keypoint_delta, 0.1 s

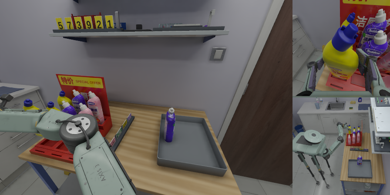R -559 330 457, -3 55 84, 100 0 4, 81. Base. Camera 557, 0 46 89, 100 0 0

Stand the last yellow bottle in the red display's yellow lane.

R494547508513500500483500500
